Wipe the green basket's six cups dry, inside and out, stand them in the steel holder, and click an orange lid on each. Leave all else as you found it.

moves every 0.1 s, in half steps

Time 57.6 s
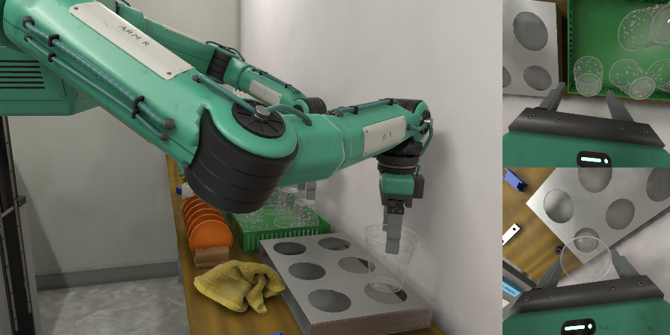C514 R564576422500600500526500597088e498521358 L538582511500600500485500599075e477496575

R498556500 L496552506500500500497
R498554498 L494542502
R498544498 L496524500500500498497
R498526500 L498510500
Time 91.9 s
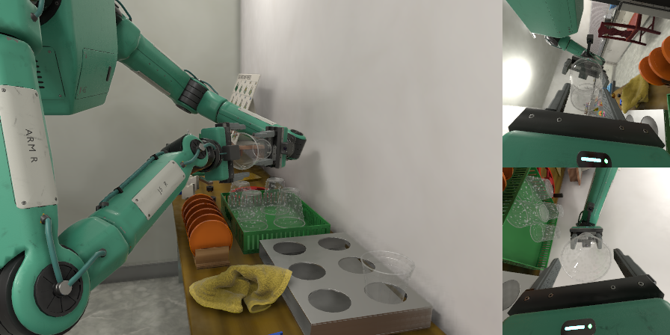C514 R497547488551512585493402518101e439561356 L506548502452489413494599491059e453519583

R498498498500500500497
hold
R498498498500500500497
hold
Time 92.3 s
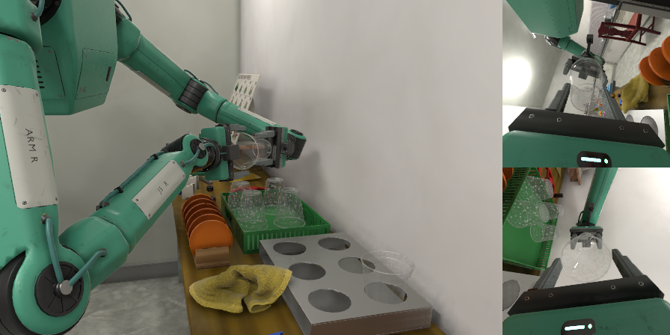C514 R497547488551512585493402518095e439561356 L506548502452489413494599491059e453519583

R498498496500500500497
hold
R498498498500500500497
hold
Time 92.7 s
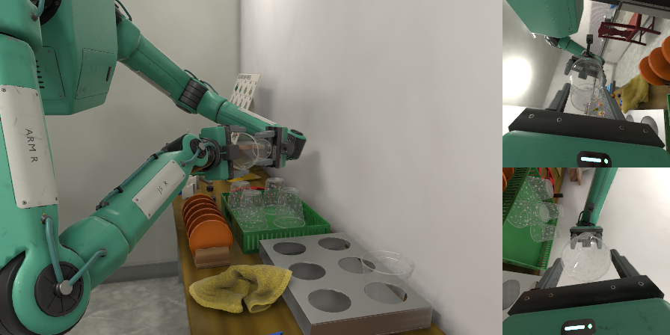C514 R497546487551512585493402518089e439561356 L506548502452489413494599491059e453519583

R498500498502500500497
hold
R498498498500500500497
hold
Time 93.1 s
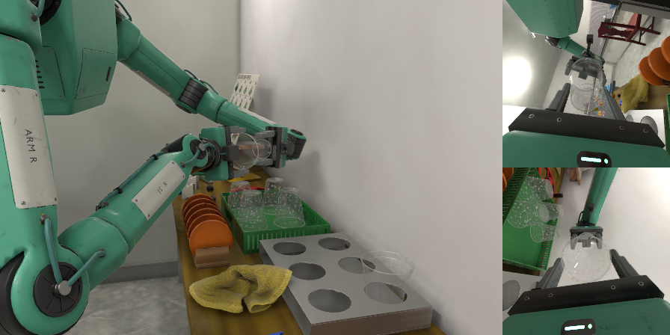C514 R497547487551512585493402518087e439561356 L506548502452490413494599491059e453519583

hold
L498498498500500500519
hold
hold
